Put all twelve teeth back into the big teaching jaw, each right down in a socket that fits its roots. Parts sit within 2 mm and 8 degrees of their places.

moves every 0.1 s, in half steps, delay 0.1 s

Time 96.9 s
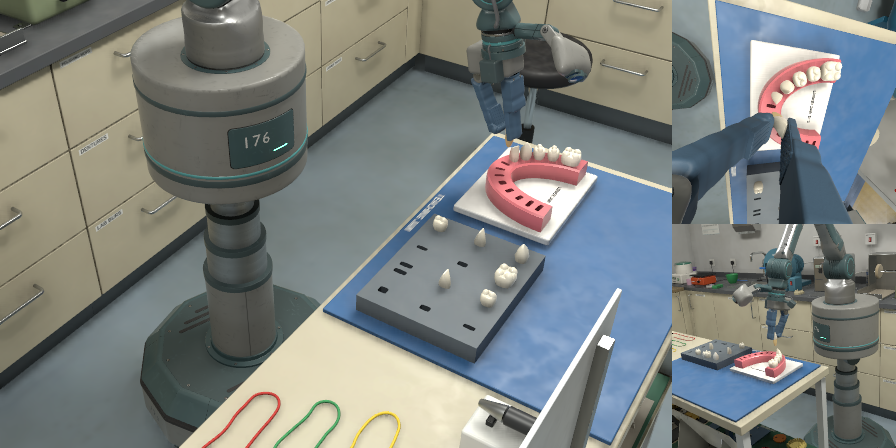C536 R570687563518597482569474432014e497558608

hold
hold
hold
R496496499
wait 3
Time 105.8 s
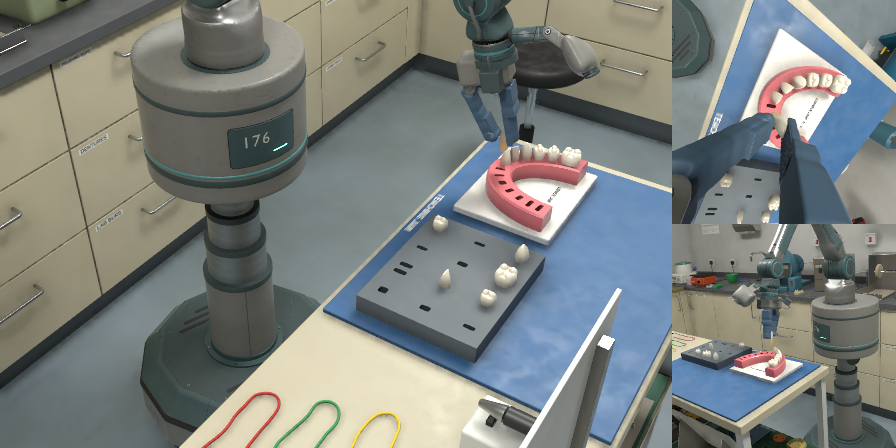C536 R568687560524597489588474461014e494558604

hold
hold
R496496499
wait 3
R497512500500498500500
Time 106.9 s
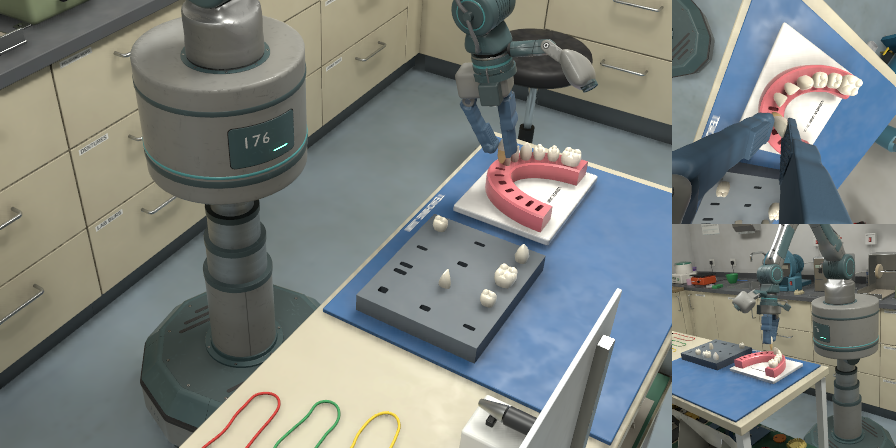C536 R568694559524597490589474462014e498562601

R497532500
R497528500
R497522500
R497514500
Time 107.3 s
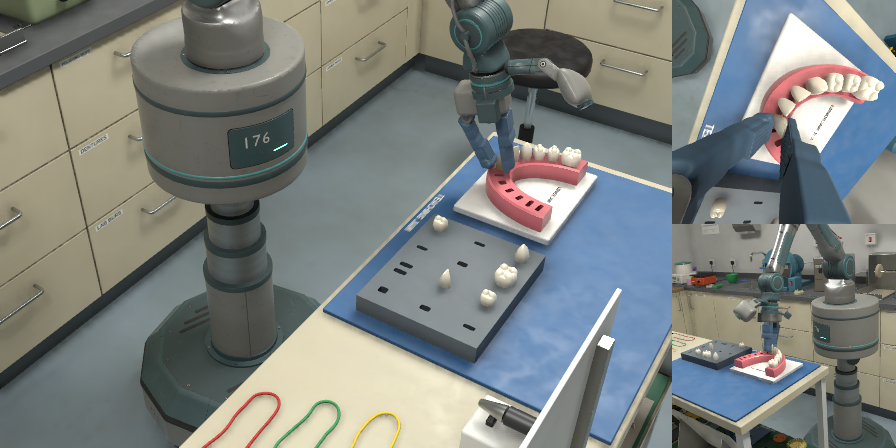C536 R568701559524597490589474462014e501565599

R497508500
R497502500
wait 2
R497500500500500500510
R497500500500500500506
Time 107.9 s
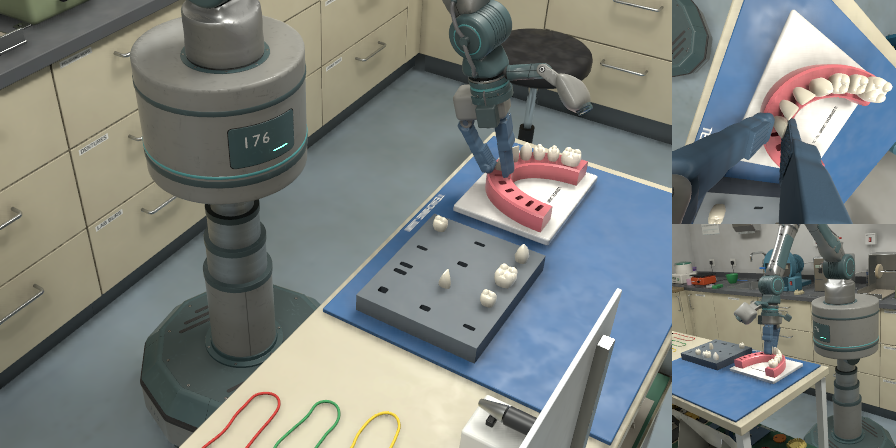C536 R568702559524597490589474462014e502566599

hold
hold
hold
hold
R494494501
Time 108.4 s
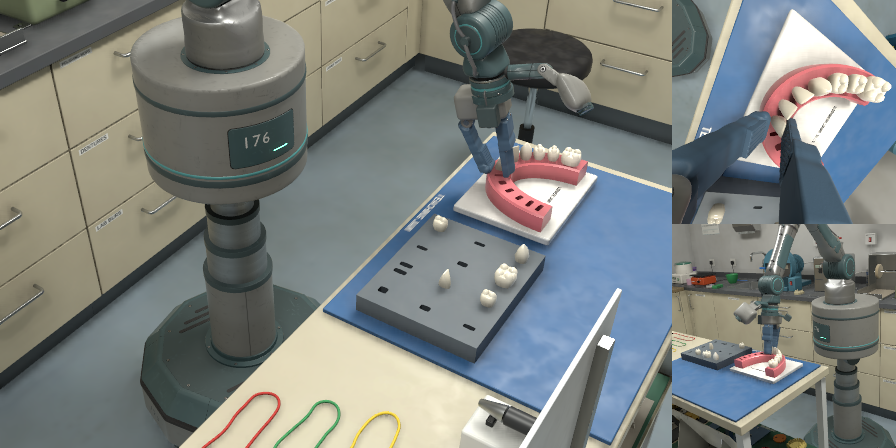C536 R568702559524597490589474462019e502566599

R494484501
R497468500
R499454502
R495452493
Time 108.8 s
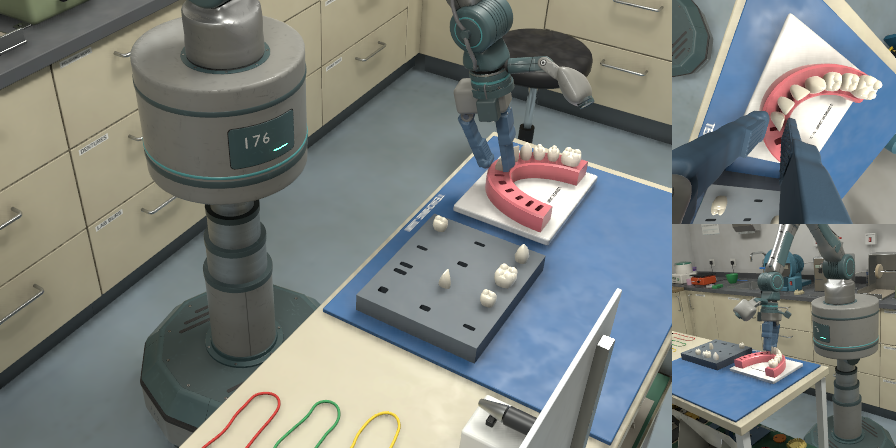C536 R568696559524597490589474462020e499563600

R488460477500502500500
R478474454500504500500
R469484434500506500500
R462492420500506500500
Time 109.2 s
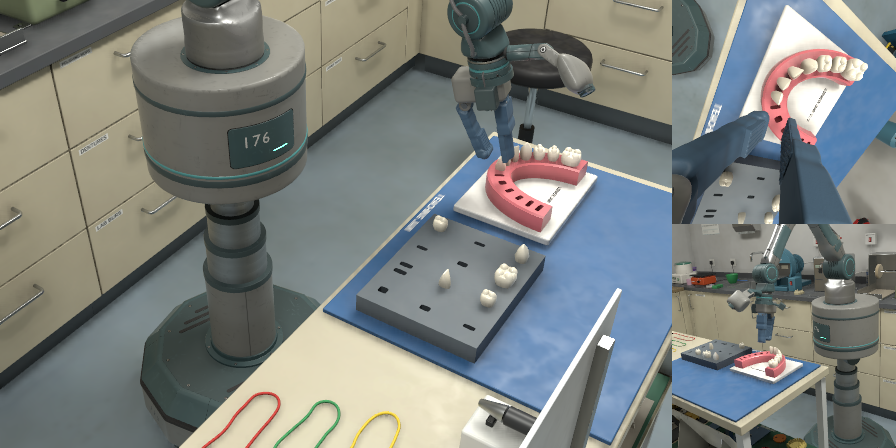C536 R564690550523597489588474460020e495561598

R458498412502506501500
R456498408500508500500
R455500407499508502500
R455498407499508502500
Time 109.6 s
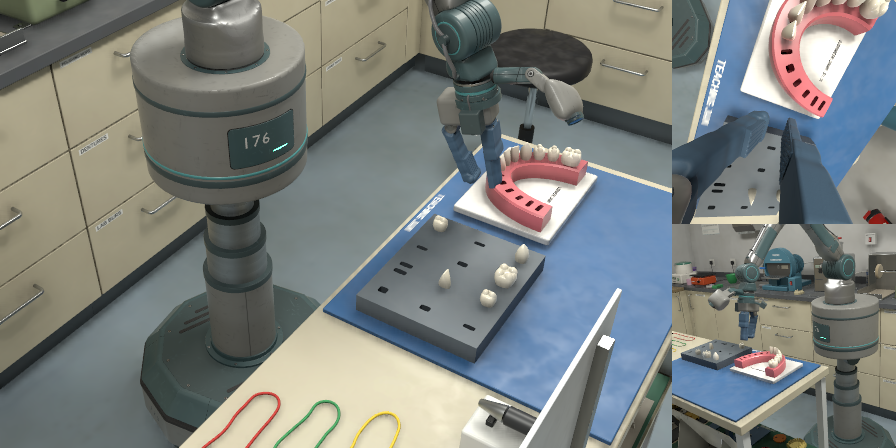C536 R556691530522597489586475455020e491564588

R458498406499508502500
R456500408499508502500
R455504407499506502500
R455510407500506503500
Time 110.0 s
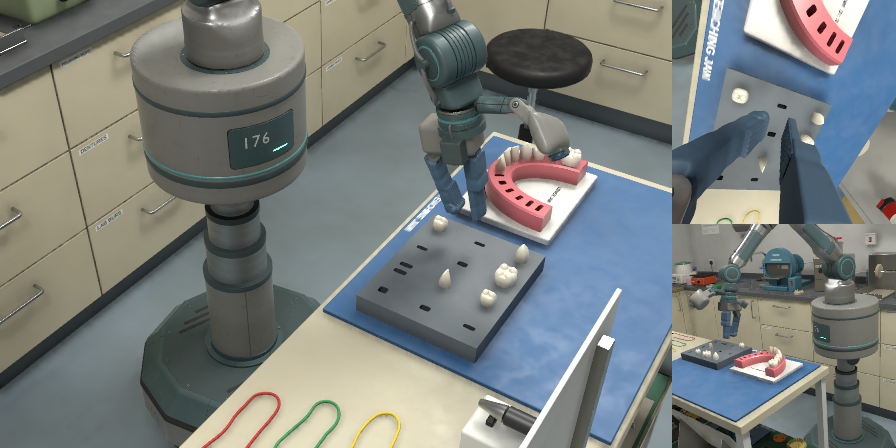C536 R546691510520597488584476451020e487570578

R458516406502508501500
R463520416500508500500
R467522432497506500500
R478516457497504500500
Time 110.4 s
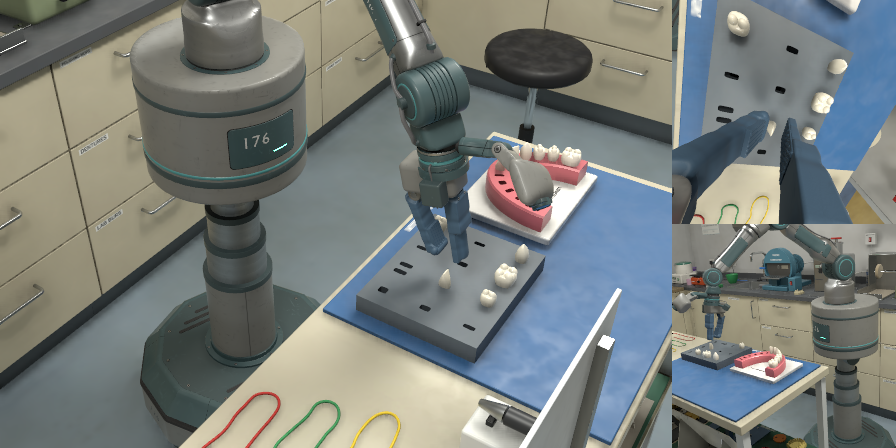C536 R538696492519597488581478446020e485579567

R488506480
R497500495
hold
hold
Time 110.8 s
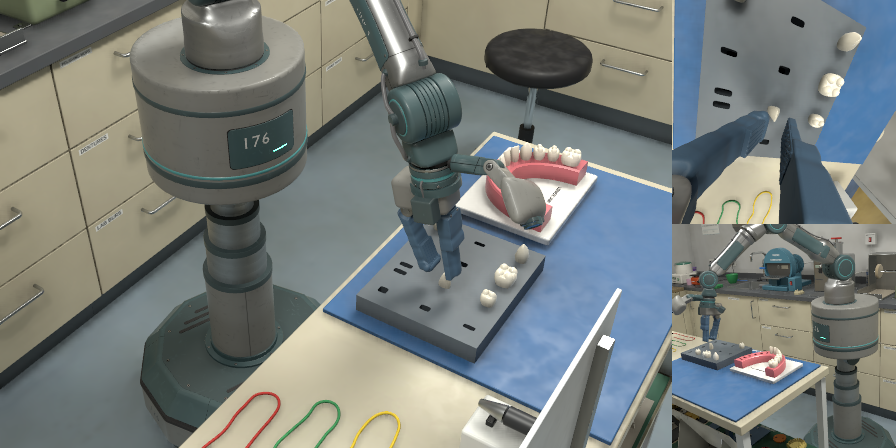C536 R537697489519597487581477445020e485580565

hold
hold
R500496503
R502496504
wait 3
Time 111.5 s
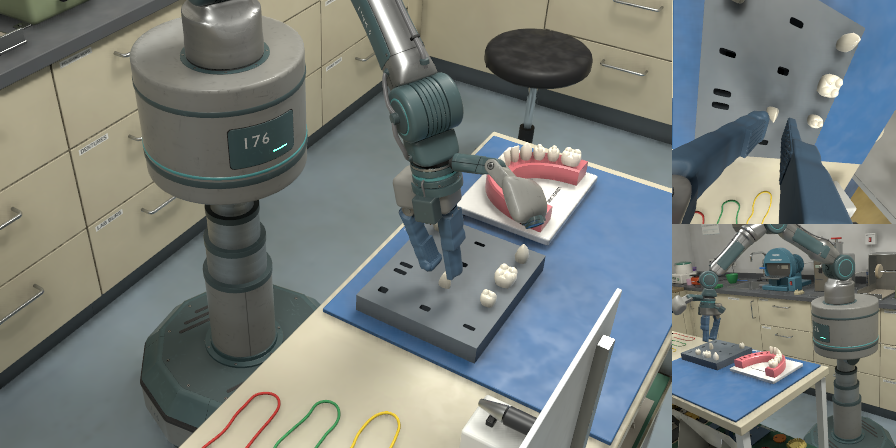C536 R537697489519597487581477446020e485580565

R499510504
R498522506
R496532505
R497532503
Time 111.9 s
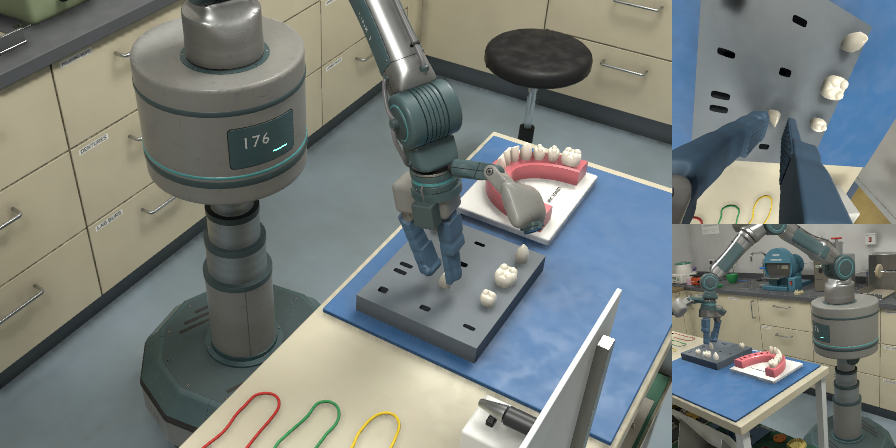C536 R537702489519597487581477446020e485582564

R497526503
R497516503
R497508503
R499502502
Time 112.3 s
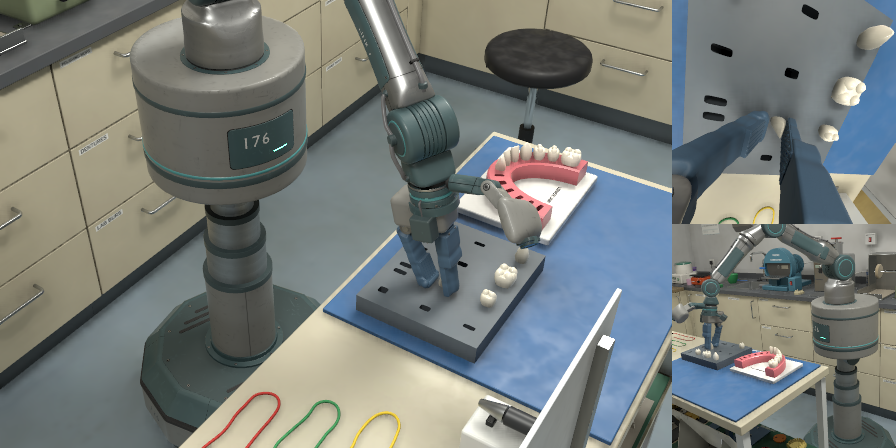C536 R537706490519597487581477446020e486584563

R499500502
R499500502500500500489
hold
hold
hold
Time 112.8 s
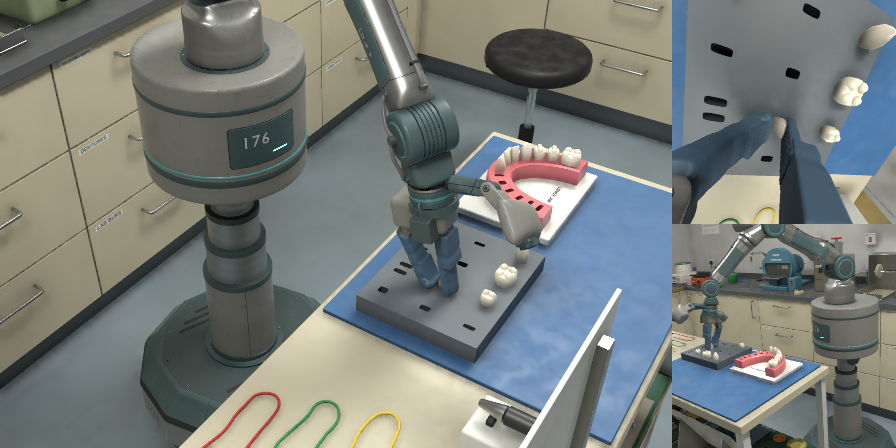C536 R537706490519597487581477445014e486585563

hold
R500500503500500500494
hold
hold
R499492502
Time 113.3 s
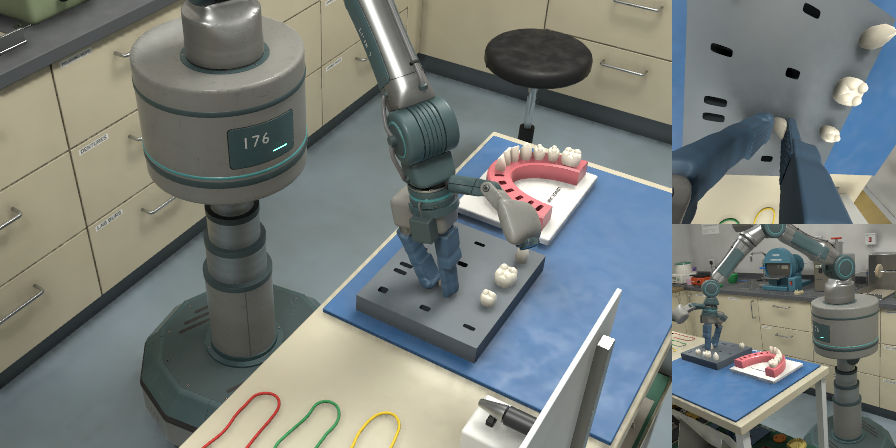C536 R537706490519597487581478445014e486585563

R499482502
R499464502
R501450506
R506440521500496500500
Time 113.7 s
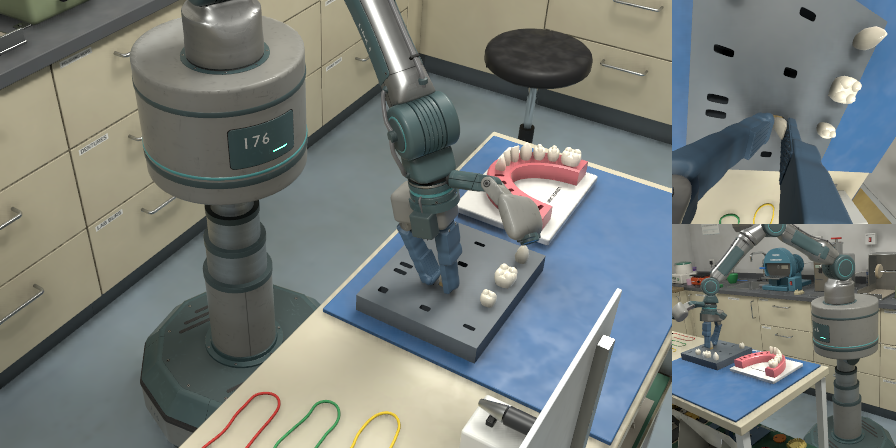C536 R537702490519597487581477445014e485581565

R517440539500492500500
R529446562498486499500
R539456583498482499500
R544468598500478500500
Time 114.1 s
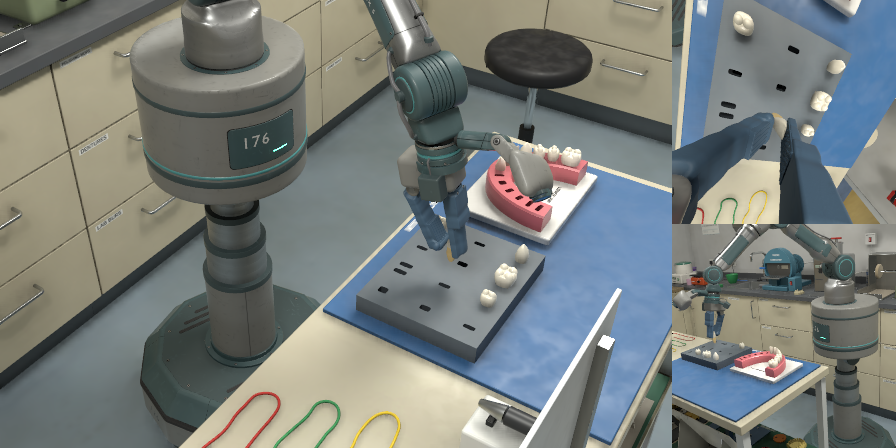C536 R542690499520597488584476452014e485571574

R548478603501476498500
R548488603501476498500
R546492605501476498500
R548494606501476498500
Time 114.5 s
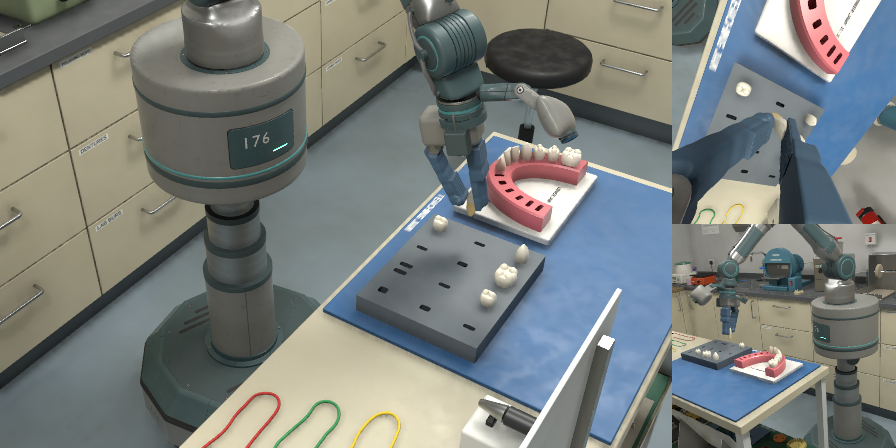C536 R552686521522597491591476467014e488564586

R548494606501476498500
R548496606501476498500
R546500602503476497500
R538500587503480497500
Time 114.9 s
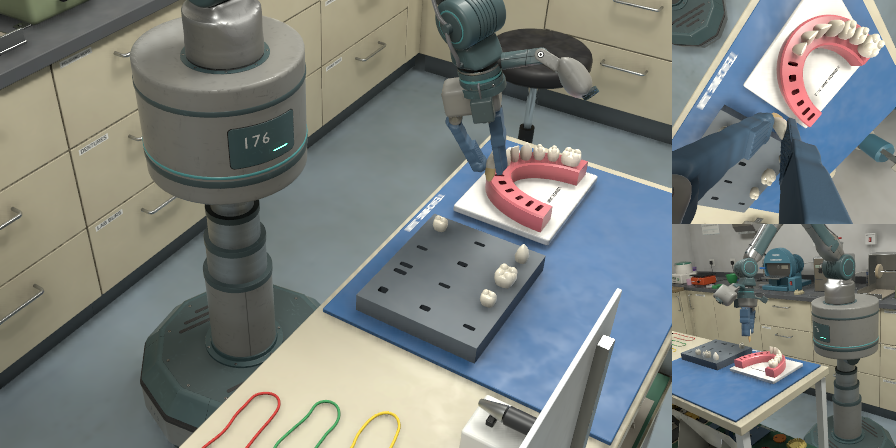C536 R562686543524597495596475484014e492561595

R528500567501484498500
R515500538
R506500515501496498500
hold
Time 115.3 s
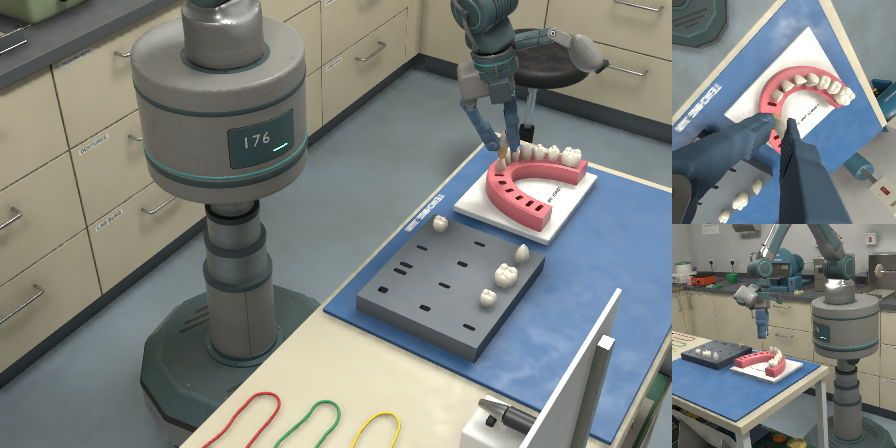C536 R568687555525597498596474493014e494560599

hold
hold
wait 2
R494496501
hold
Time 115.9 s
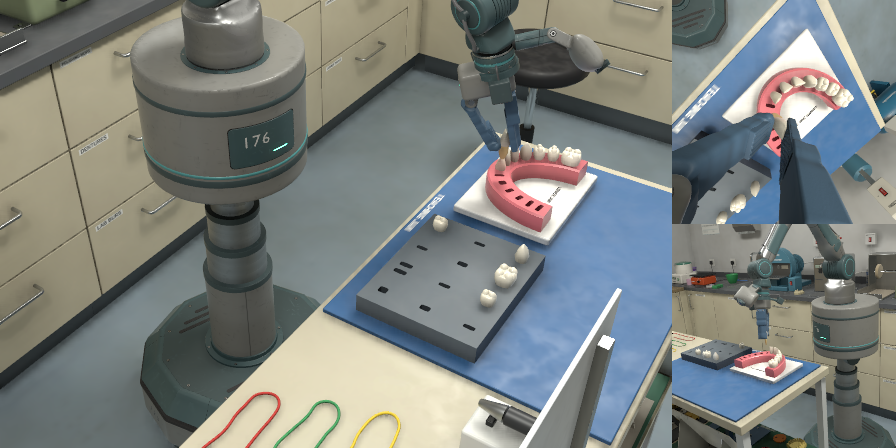C536 R568687555526597498596474494014e494560599

R496498499
hold
hold
hold
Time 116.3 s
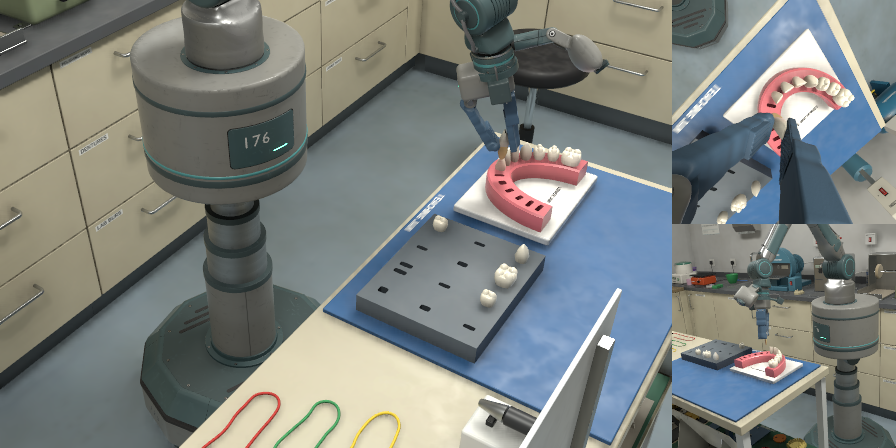C536 R568687555526597498596474494014e494560599

R497512500
R497528500
R497538500
R497536500
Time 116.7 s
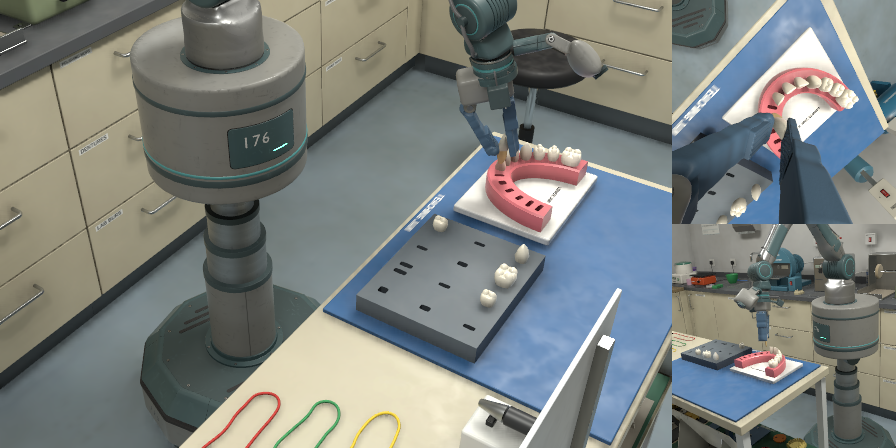C536 R568691555526597498596474494014e496563597

R497534500
R497532500
R497528500
R497522500
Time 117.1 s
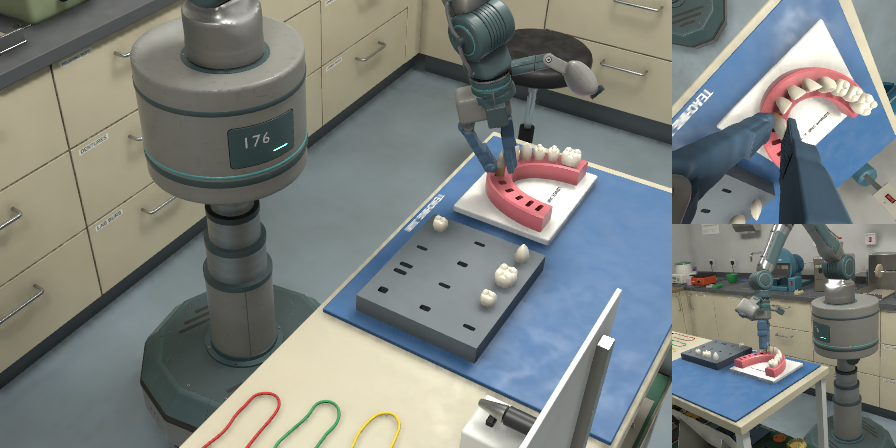C536 R568699555526597498596474494014e500566594

R497514500
R497508500
R497502500
hold
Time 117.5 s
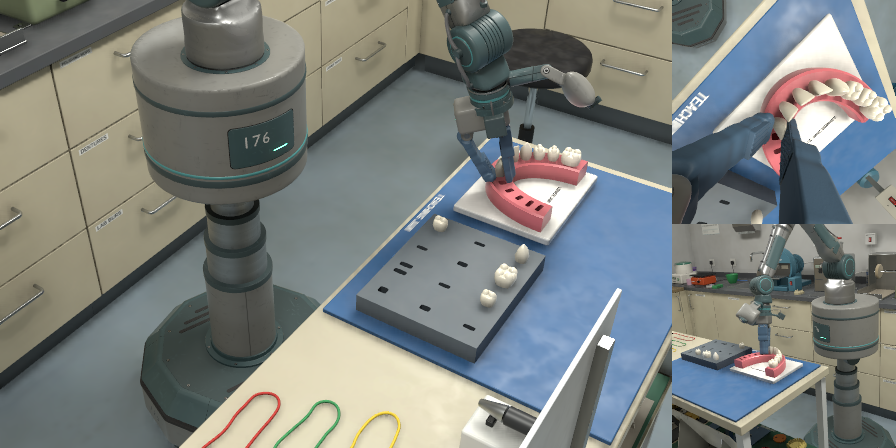C536 R568702555526597498596474494014e500567594

hold
R498502499500502500510
R498502499500502500506
hold
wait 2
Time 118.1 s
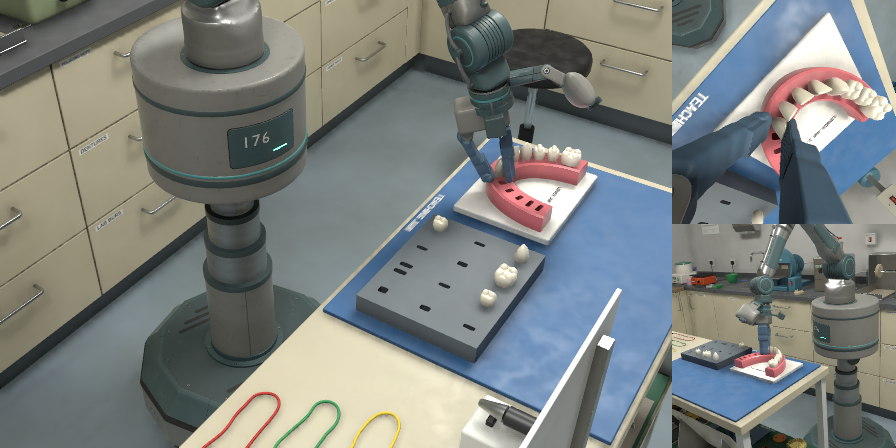C536 R568702555526597498596474493019e501568594

hold
R497496500
R497484500
R497468500
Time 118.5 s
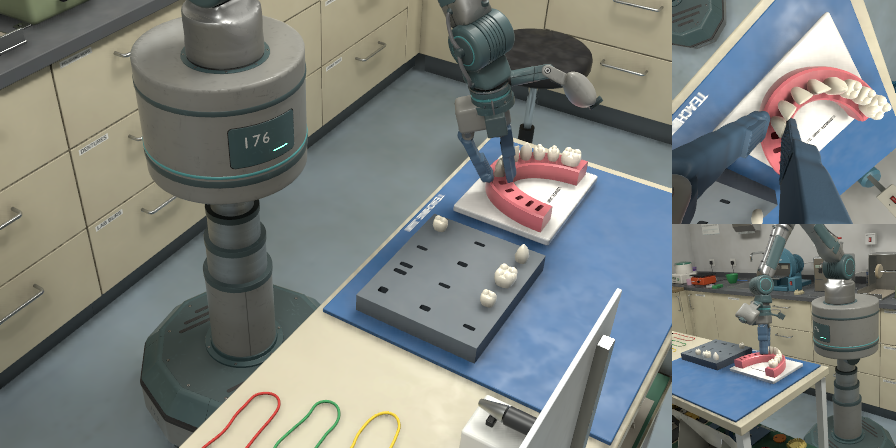C536 R568701555526597498596474493020e500567594

R497454503
R498452493501502498500
R499460476501506498500
R497472453500512500505
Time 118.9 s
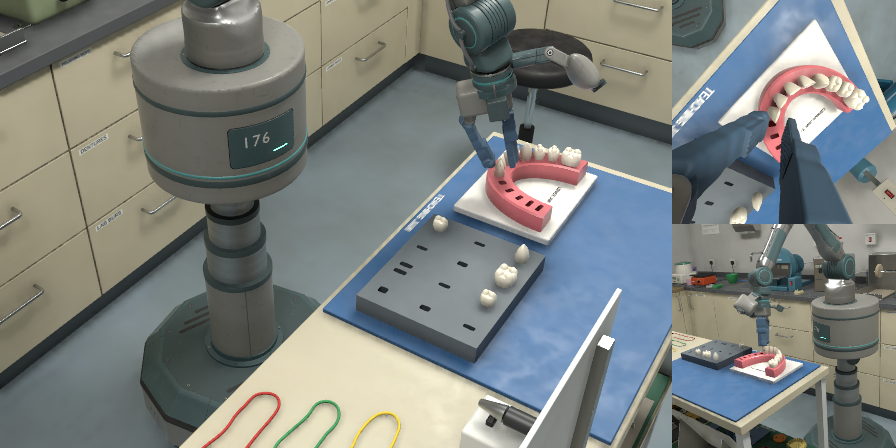C536 R568692553526596498596474491020e496563596

R497484433498520499500
R499492419498524499500
R497496408500528500500
R497498402500528500500
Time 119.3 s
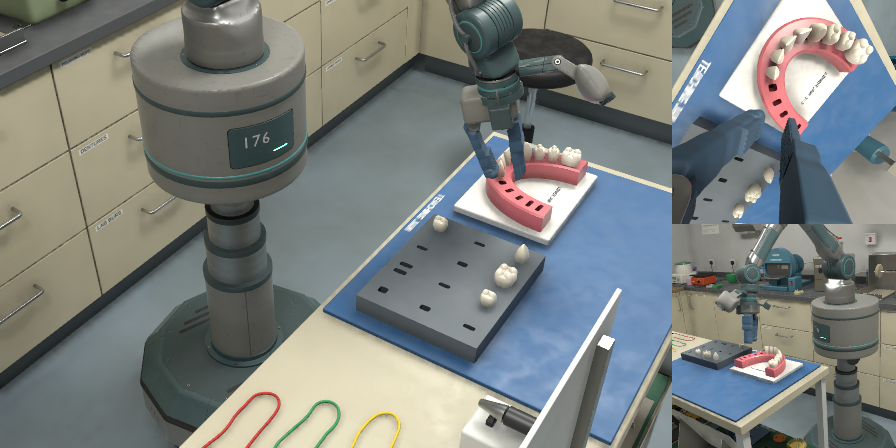C536 R568690536526596494593474475025e496567589

R498502401498528499500
R498506403497528497500
R498512403497530497500
R497518412498526499500
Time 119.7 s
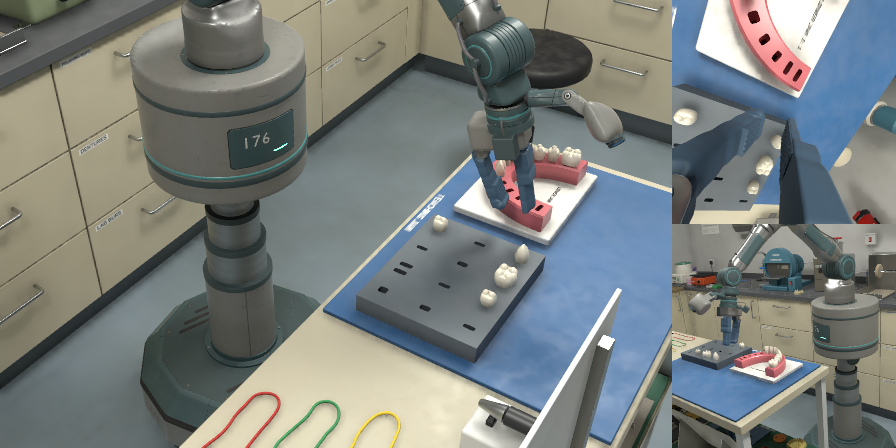C536 R568692515524596488585473455025e498576579

R497522428497522500500
R499516453497514500500
R499506479497506500500
R497498495498502499500
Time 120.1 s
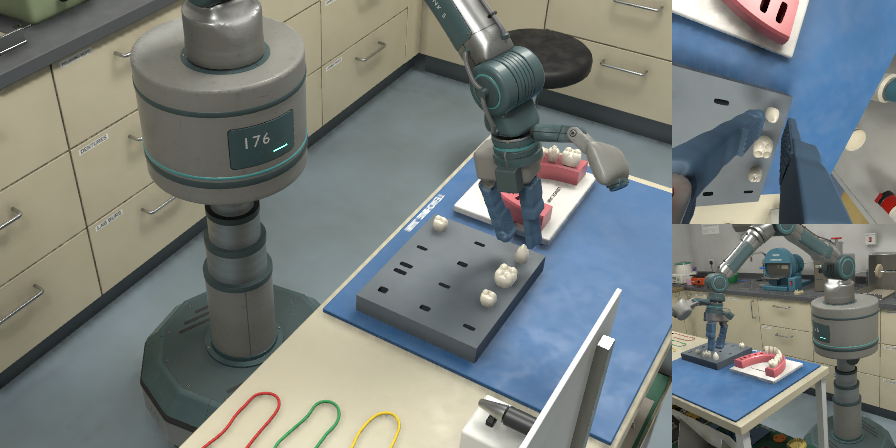C536 R568696503522596485580473446025e499583574

hold
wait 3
R499498502
R500498503
hold
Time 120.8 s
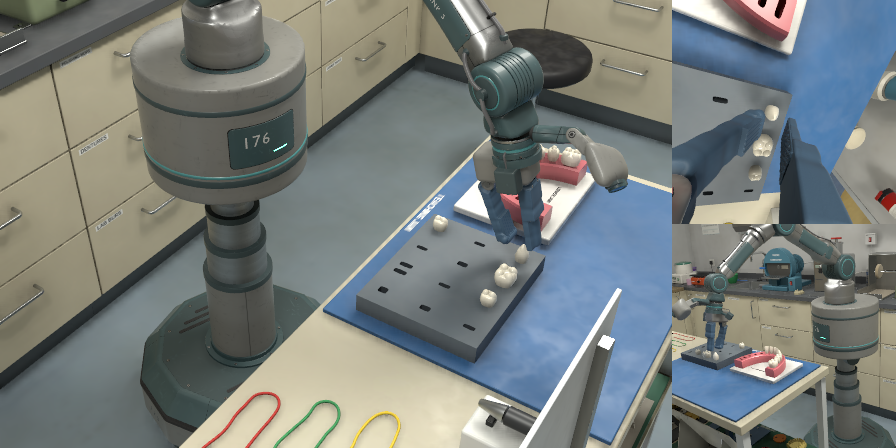C536 R568696503523596485580473446025e499583574

hold
hold
R498508499
R498522499
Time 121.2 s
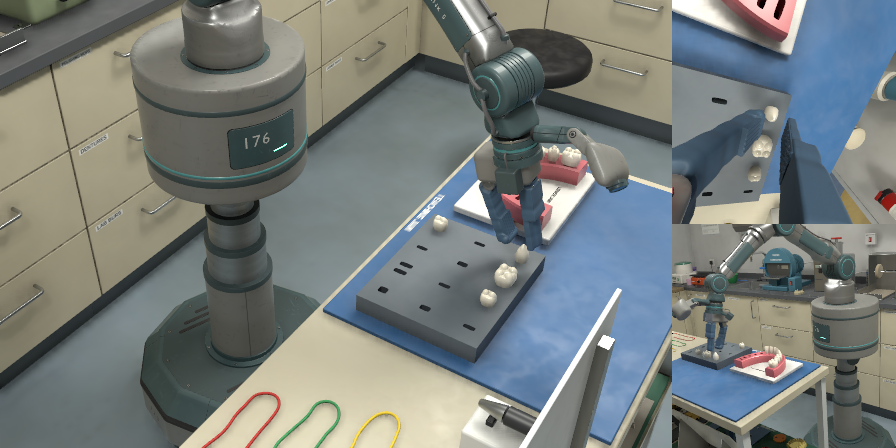C536 R569697503523596485580473446025e500583574

R498530499
R499530502
R497524503
R496518505
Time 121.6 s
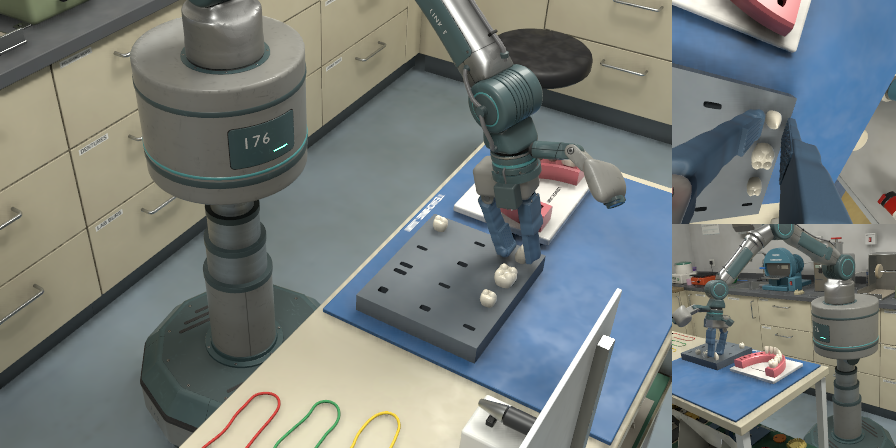C536 R569704503523596485580473446025e501587572

R496508502
R496502502
hold
R497498503500502500486
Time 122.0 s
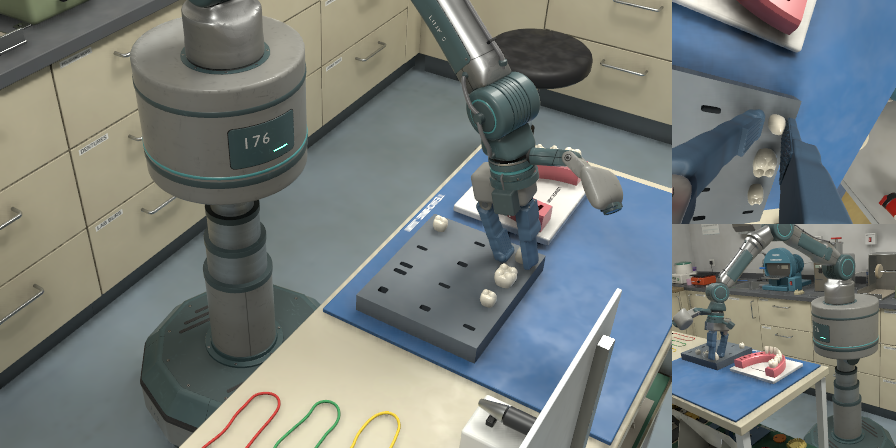C536 R568705503523596485580473446025e501587572

hold
hold
hold
hold
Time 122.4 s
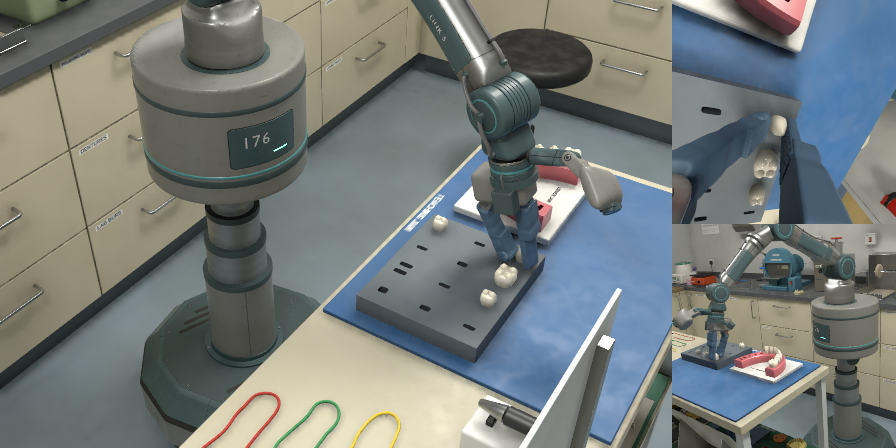C536 R568705504523596485579473445018e501587572

hold
R497488500500500500490
R497478500
R497464500
R497454503500498500500
R499442514500492500500
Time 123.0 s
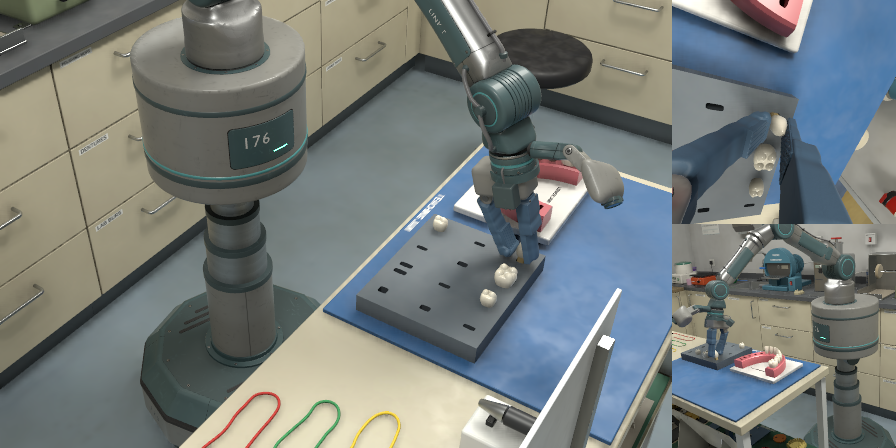C536 R568700503523596485579473446018e500584573

R499440530500486500500
R499446546500480500500
R499456558500472500500
R501468568502466501500
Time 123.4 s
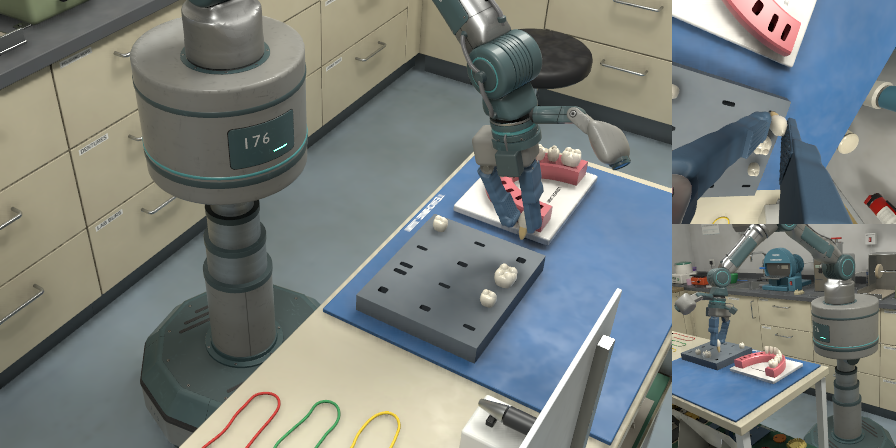C536 R568689511524596487585472456018e497575580

R502478574502464501500
R501488575502462501500
R500492577502462501500
R500494577503464500500
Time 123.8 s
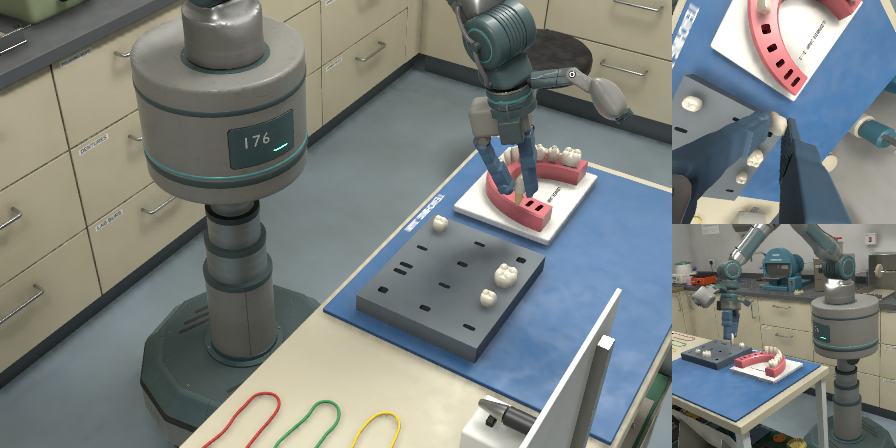C536 R569685526526596494594473481017e495568586

R498496576503464500500
R499496574502462501500
R500500572502464501500
R499500561500470500500
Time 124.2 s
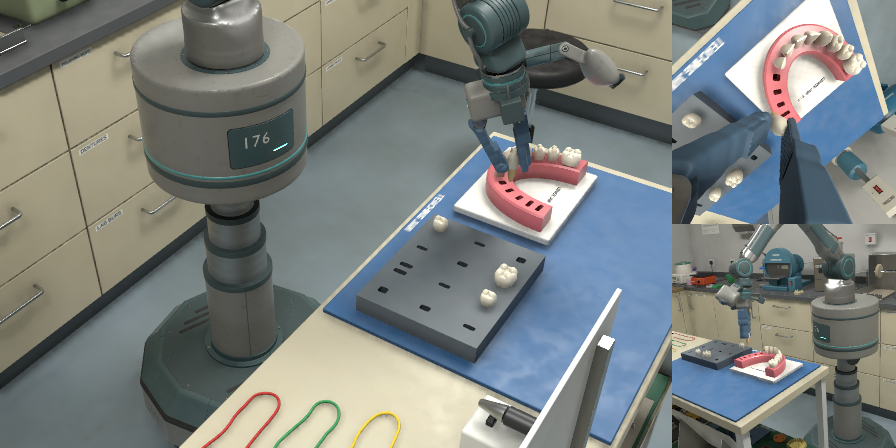C536 R569685542526597501596474507017e495564592

R497502549500478500500
R497500529503486500500
R498498512503494500500
hold
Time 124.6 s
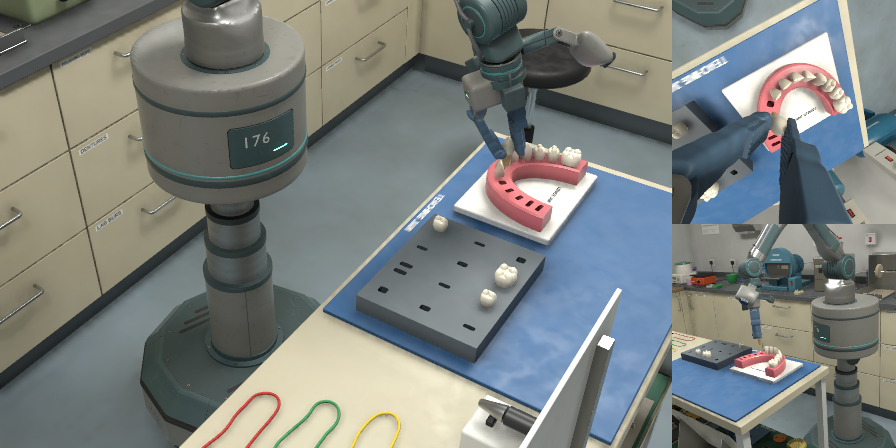C536 R569686551525597505594474521017e495563594

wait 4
R497496500
hold
hold
hold
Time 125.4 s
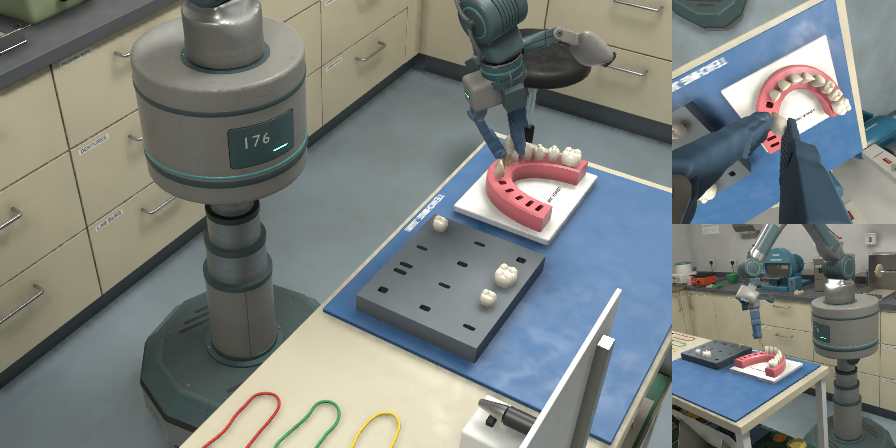C536 R569686551525597506594474521017e495563594

R496510502
R495526503
R496536502500500503500
R497538500
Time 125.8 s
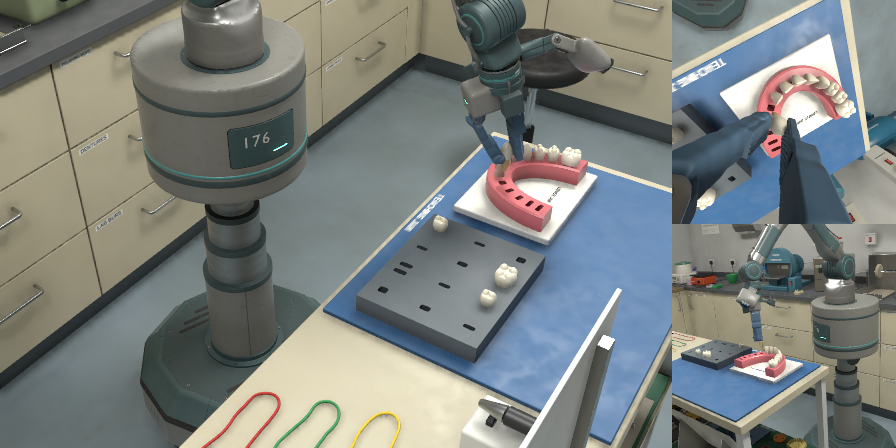C536 R569691551525597506594475521017e497565593

R497536500500500500500
R496532502
R496528502
R497522500
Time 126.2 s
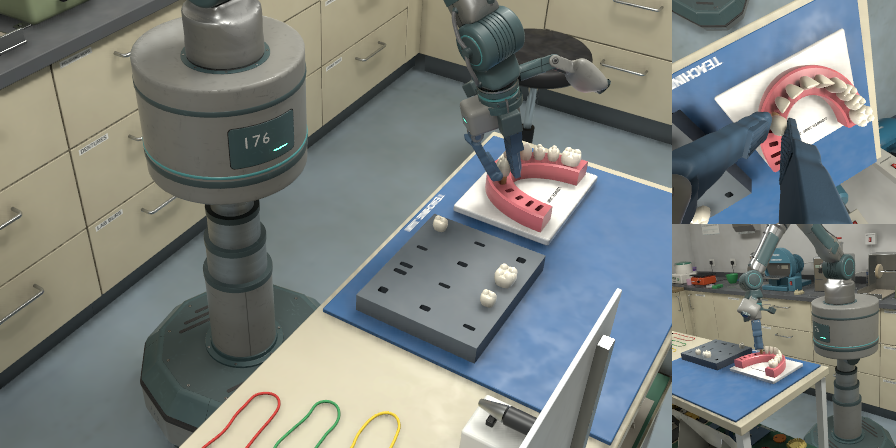C536 R569698551525597506594475521017e500569590

R497516500
R497508500
hold
hold
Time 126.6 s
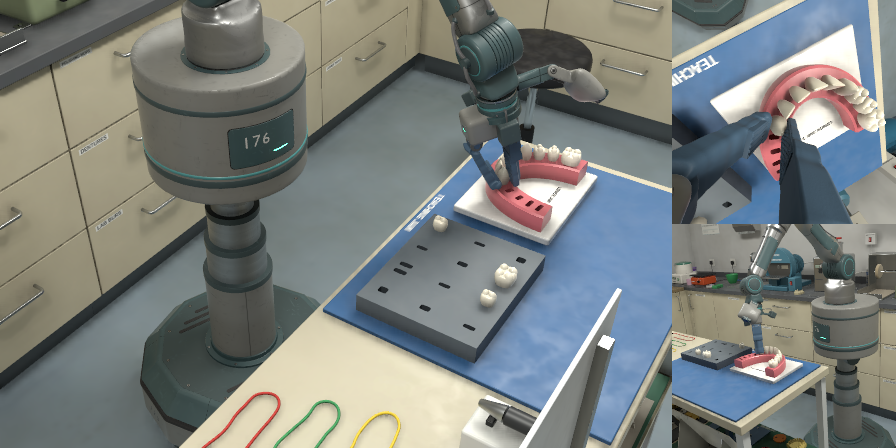C536 R569701551525597506594475521017e501570590

hold
R497498500500500500510
R497498500500500500508
hold
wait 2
